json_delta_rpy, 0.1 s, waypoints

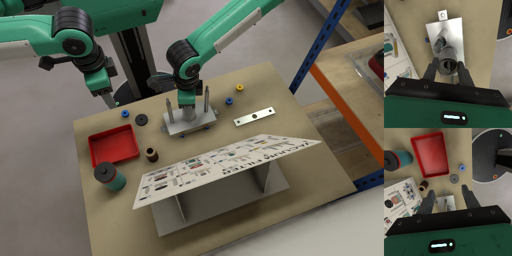R 453 -102 215, 0 -1 -100, -100 0 0, 60. L 494 107 100, 1 0 -100, -94 34 -1, 43. Base. Camera 888 -3 745, -44 13 -89, 34 94 -3

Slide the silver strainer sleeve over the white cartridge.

{"right": {"position": {"x": -0.6, "y": 0.1, "z": 0.4}, "rotation": {"roll": -0.1, "pitch": 0.2, "yaw": -0.7}}, "left": {"position": {"x": -0.1, "y": 0.3, "z": -11.2}, "rotation": {"roll": 0.2, "pitch": 0.4, "yaw": 0.0}, "grip": 0.30}, "base": {"forward": 0.3, "left": 0.0, "turn_left": 0.0}}
